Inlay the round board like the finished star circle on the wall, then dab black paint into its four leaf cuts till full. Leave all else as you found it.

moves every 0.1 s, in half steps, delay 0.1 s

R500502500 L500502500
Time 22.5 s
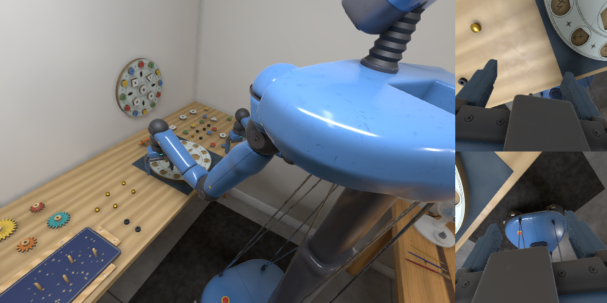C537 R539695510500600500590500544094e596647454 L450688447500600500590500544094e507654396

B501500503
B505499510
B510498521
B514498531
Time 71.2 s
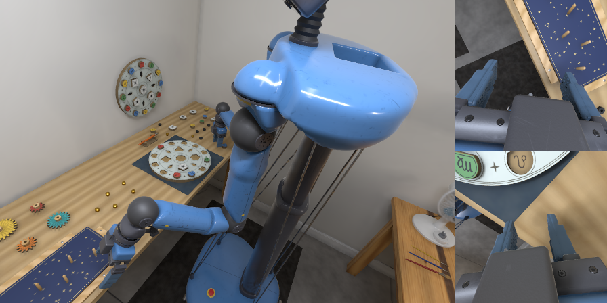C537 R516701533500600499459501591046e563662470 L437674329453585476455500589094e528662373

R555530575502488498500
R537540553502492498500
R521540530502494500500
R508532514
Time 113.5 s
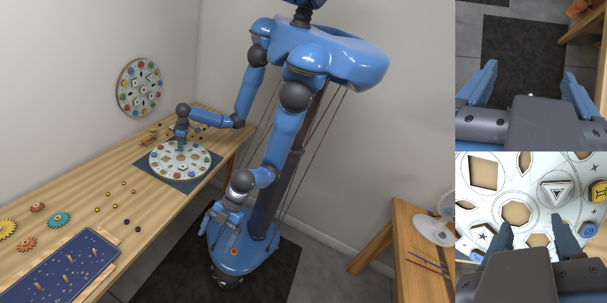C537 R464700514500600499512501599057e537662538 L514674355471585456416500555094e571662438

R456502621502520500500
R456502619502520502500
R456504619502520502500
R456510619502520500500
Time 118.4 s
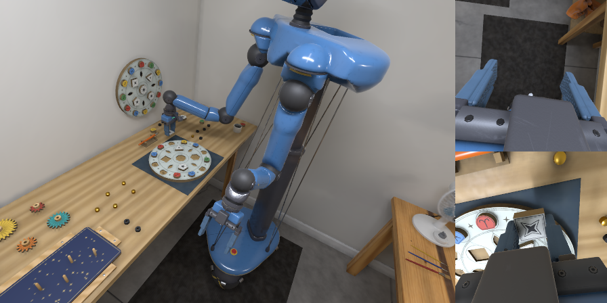C537 R443700538500600500549500587040e521658541 L514674355472585456416500555094e571662438

R508516380
R508522386498498500500
R508526396
R505526418
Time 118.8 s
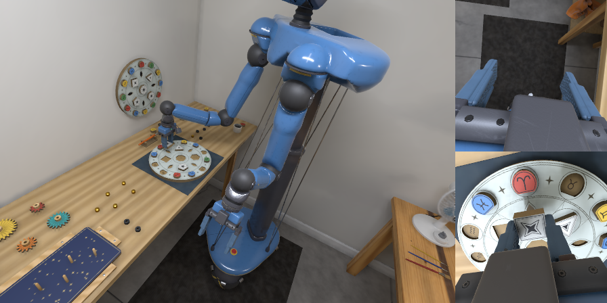C537 R445702512500600500548500588040e520658534 L514674355472585456416500555094e571662438

R503524442
R503520466
R502514484
R500508496
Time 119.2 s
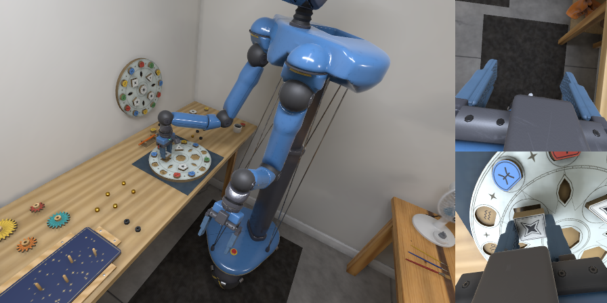C537 R446707498500600500548500588040e519657530 L514674355472585456416500555094e571662438

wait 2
R500502500
hold
R500506500
R500512500
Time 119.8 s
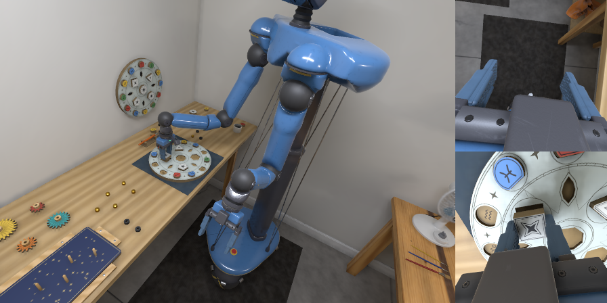C537 R446708498500600499548501588040e519657529 L514674355472585456416500555094e571662438

R500514500
R500516500
R500516500
R500514500
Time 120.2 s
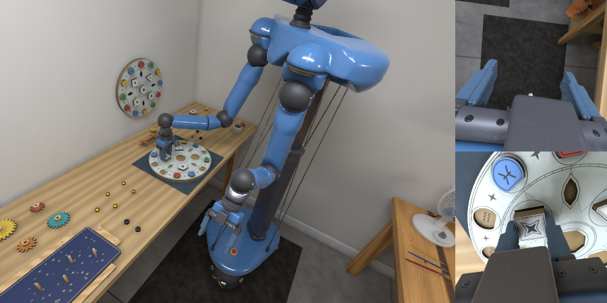C537 R446711498500600499548501588040e519657529 L514674355472585456416500555094e571662438

R500510500
R500512500
hold
hold
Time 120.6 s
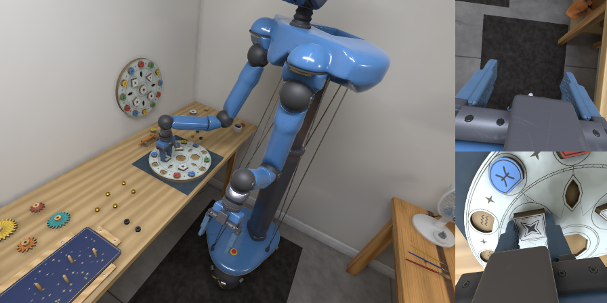C537 R446712498500600499548501588040e519657529 L514674355471585456416500555094e571662438

R500504500500498500512
hold
R500504500500500500500
hold
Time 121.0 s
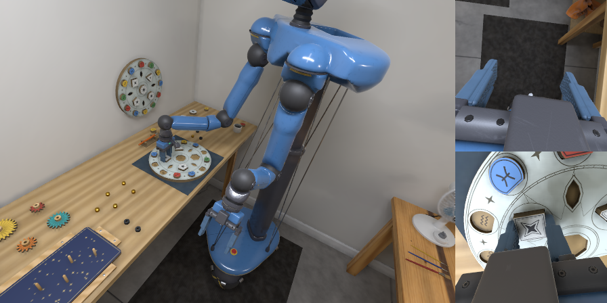C537 R446713498500600500547500588040e519657529 L514674355471585456416500555094e571662438

R500500500
R500490500
R498480504
R494468512
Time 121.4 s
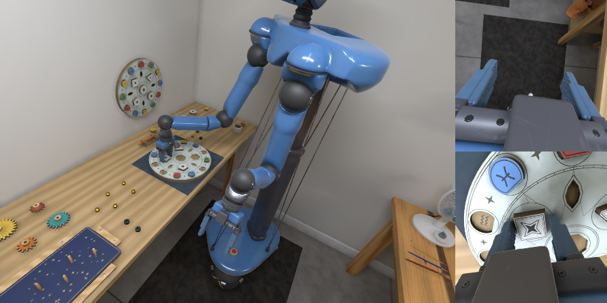C537 R445712498500600500547500588052e519657529 L514674355472585456416500555094e571662438

R488458524
R477460548502500502500
R465468569502500504500
R457482587502500504500
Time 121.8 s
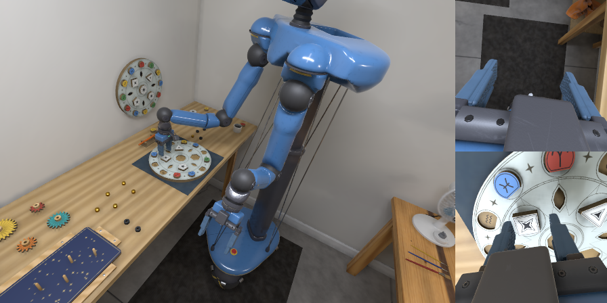C537 R443704502500600500547500588052e518656531 L514674355471585456416500555094e571662438

R450496601502500504500
R446502609504498504500
R444502611504498504500
R444502609504500504500
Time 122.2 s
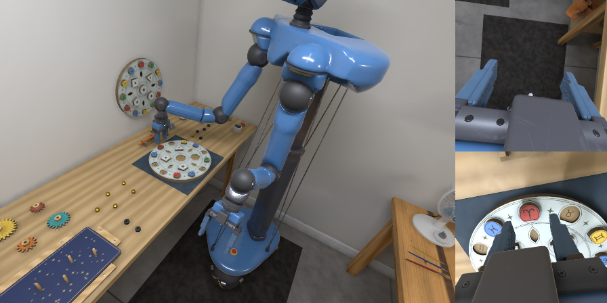C537 R434701522497600501547501588052e512655536 L514674355471585456416500555094e571662438

R446502609504500504500
R446504609504500506500
R448506605504500506500
R456516589
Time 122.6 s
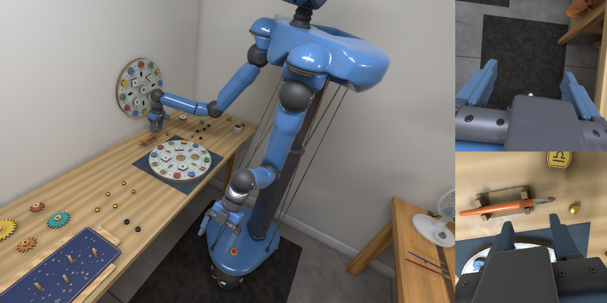C537 R420701549493600503547500588052e504651544 L514674355471585456416500555094e571662438

R465528571502500504500
R475536550
R484538528
R494532512
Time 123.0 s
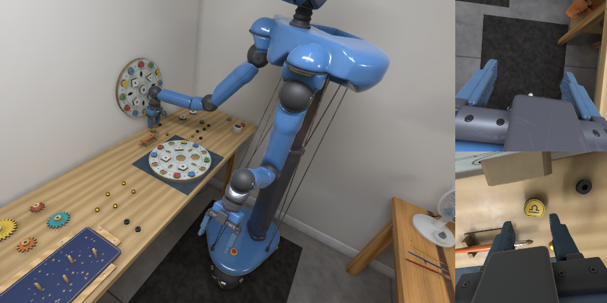C537 R412706566491599505547500589052e497646550 L514674355471585456416500555094e571662438

R498522504
R500514500
hold
hold
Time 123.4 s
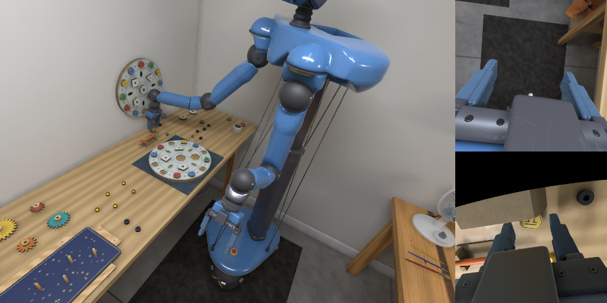C537 R411711568491599505546500589052e495644551 L514674355472585456416500555094e571662438

hold
R500506498
R500512498
R500518500
R500522500
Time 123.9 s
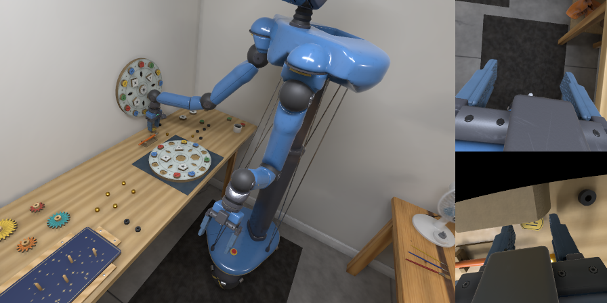C537 R411712567490599505547500589052e495644551 L514674355472585456416500555094e571662438

R500518500
R500512500
hold
hold
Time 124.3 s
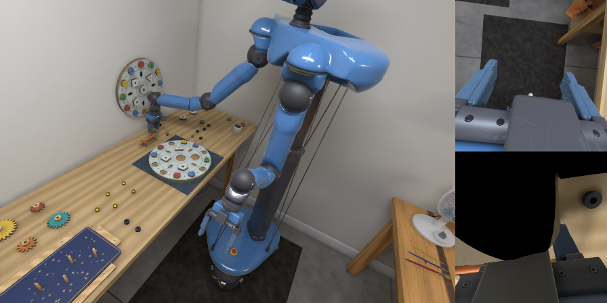C537 R411716567490599505547500589052e494644551 L514674355472585456416500555094e571662438

R500502500500500500470
hold
hold
hold
hold
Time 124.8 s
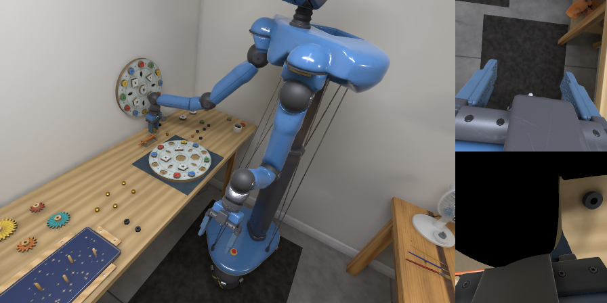C537 R411716567490599505547500589035e494644551 L514674355472585456416500555094e571662438

hold
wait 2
R502490500
R504476498500498500500
R510462490502490500500
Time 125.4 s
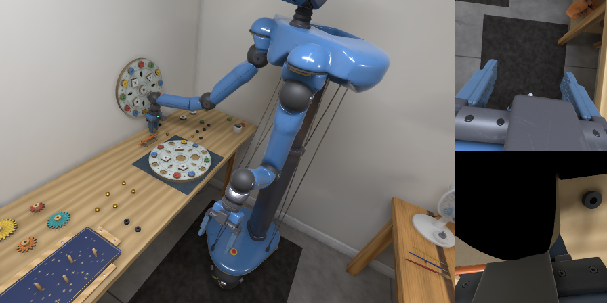C537 R411715567490599505547500589034e495644551 L514674355472585456416500555094e571662438

R518452480502478498500
R535448467502460496500
R551452453504444492500
R563466441504430492500
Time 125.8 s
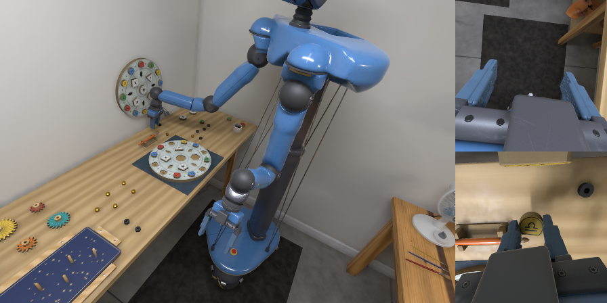C537 R415704563491599505530498595034e500648549 L514674355472585456416500555094e571662438

R571482433504420490500
R575496431504414490500
R575502431502414490500
R575504429502414490500
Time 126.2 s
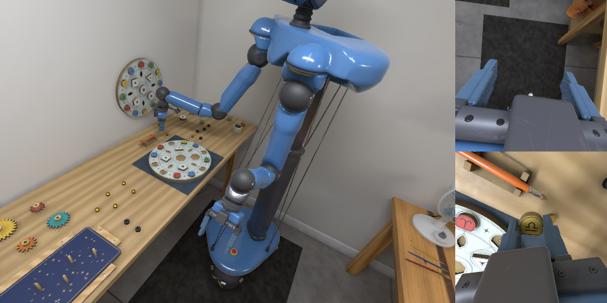C537 R430699549494600504473495596034e512655544 L514674355472585456416500555094e571662438

R575504429500414492500
R575504429498414492500
R575504429498414492500
R575504429498414492500
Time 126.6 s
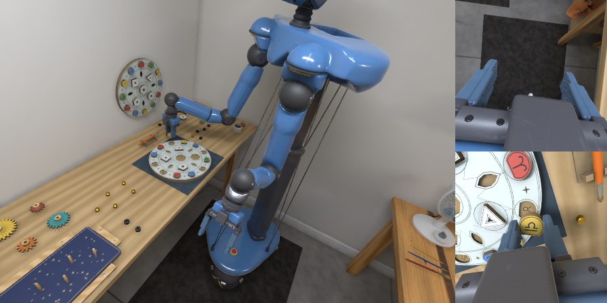C537 R447699534498600502419497559034e525659540 L514674355472585456416500555094e571662438

R575504429498414494500
R575504429496414496500
R573504429494416496500
R573502431494416498500
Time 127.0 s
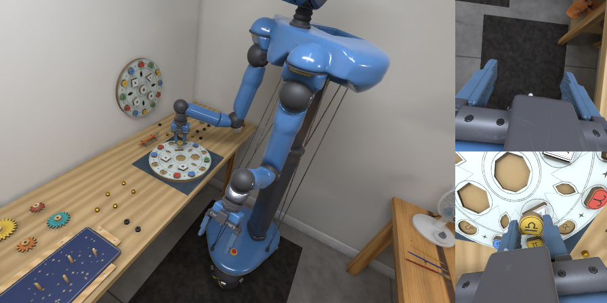C537 R463699518501600501400501497034e537662539 L514674355472585456416500555094e571662438

R573504429494414498500
R573510429494414496500
R573514431494416494500
R571520433494420492500
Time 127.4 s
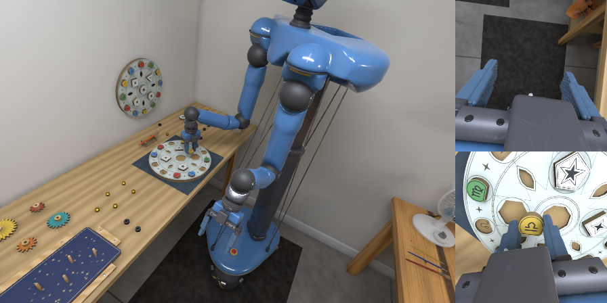C537 R480700502503600499422502437034e545662540 L514674355472585456416500555094e571662438

R567526439494426492500
R553528451494440494500
R537528463494456496500
R520522478496474498500
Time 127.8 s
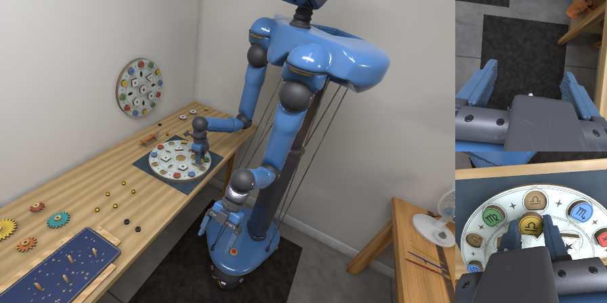C537 R493704490509600499463502407034e548662541 L514674355472585456416500555094e571662438

R510516490498488498500
hold
hold
R500502500
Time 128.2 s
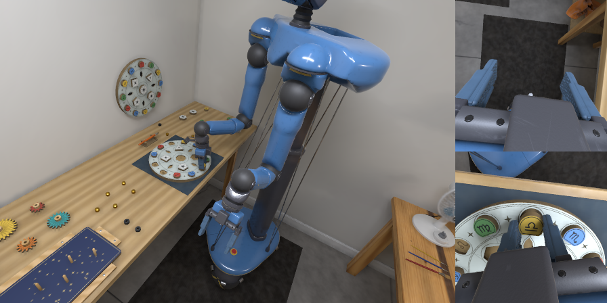C537 R497708486511599498480501402034e548662541 L514674355472585456416500555094e571662438

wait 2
R500506500
R500512500
R500516500
R500516500
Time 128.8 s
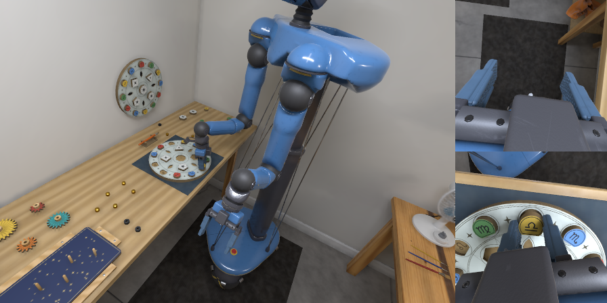C537 R497709486511599498480501402034e548662541 L514674355472585456416500555094e571662438

R500514500
R500514502
R500512502
R500510500
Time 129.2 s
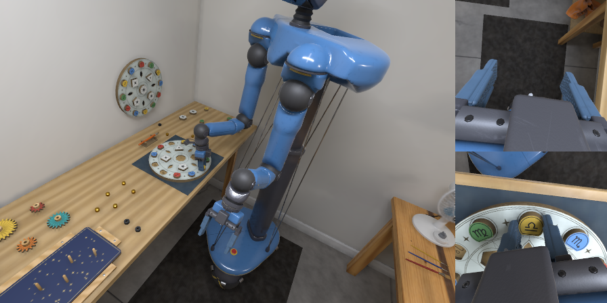C537 R497712486511599498480501402034e548662542 L514674355471585456416500555094e571662438

hold
hold
R500502500
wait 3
R500502500500500500513
hold
hold
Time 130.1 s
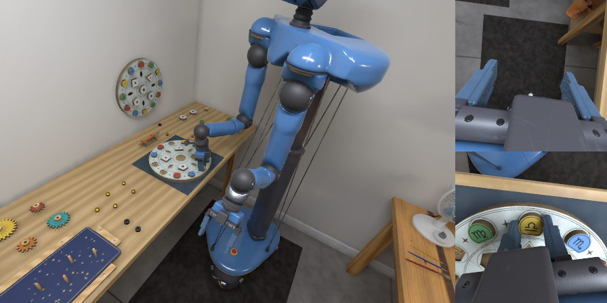C537 R497712486511599498480501402034e548662542 L514674355472585456416500555094e571662438

hold
hold
hold
R500498500
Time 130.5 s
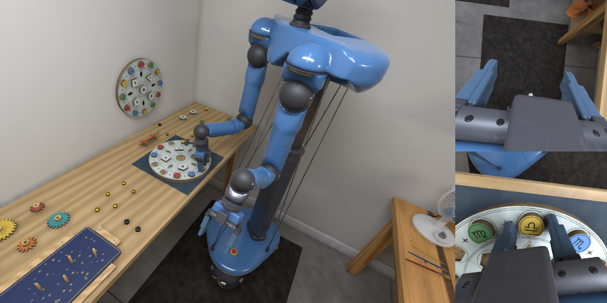C537 R497712486511599498480501402047e548662542 L514674355472585456416500555094e571662438

R500490500
R500478506500502500500
R498466518500504500500
R497462536500508502500
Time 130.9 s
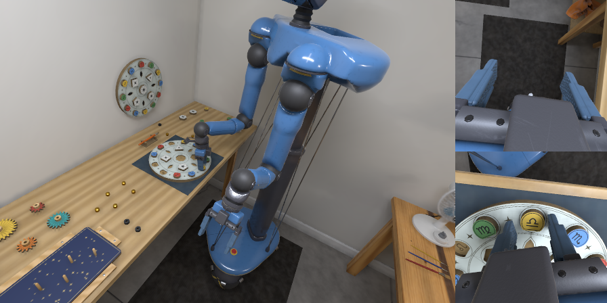C537 R497708487511599498479500402047e548662542 L514674355472585456416500555094e571662438

R495466560500516504500
R491476584500522504500
R488490606502526504500
R488500620506528502500
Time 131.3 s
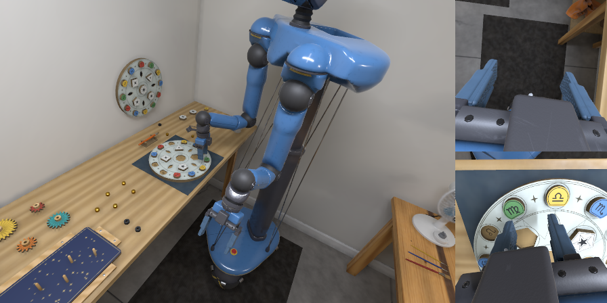C537 R495702499508600497468499405047e554662546 L514674355471585456416500555094e571662438

R488504624506530500500
R488504624506530500500
R488504626506530502500
R488504626506532502500
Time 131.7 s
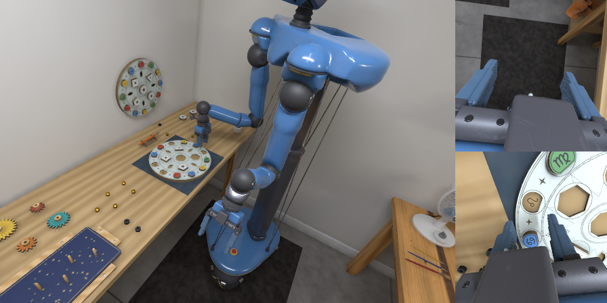C537 R493701529506600498446502416047e565661546 L514674355471585456416500555094e571662438

R488502626504532502500
R488502626504530502500
R488504626504530502500
R486504626504530502500
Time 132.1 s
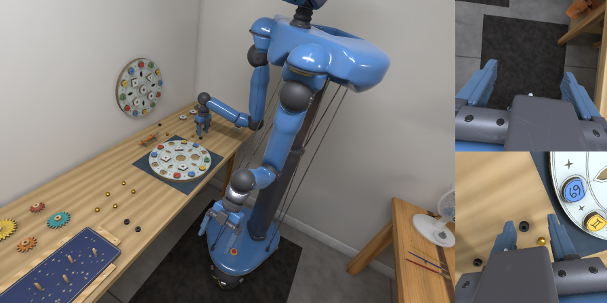C537 R490701556505600498427502431047e564661539 L514674355471585456416500555094e571662438

R486502628506530502500
R486504628504532502500
R486508628504532504500
R486510624504530504500
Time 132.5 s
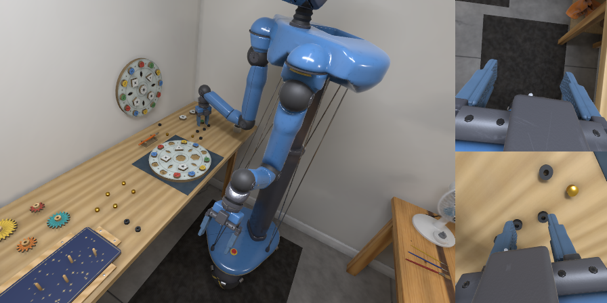C537 R488701580503600498415502448047e552662540 L514674355471585456416500555094e571662438

R488514618504528502500
R488516604502524502500
R491516582502520502500
R493514558502514500500
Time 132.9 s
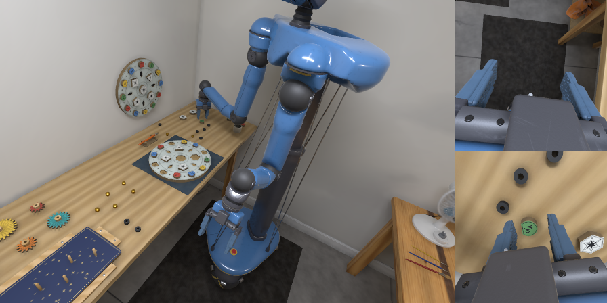C537 R486704608500600499405500469047e541662550 L514674355471585456416500555094e571662438

R495510532502508500500
R498506514
R498504504
hold
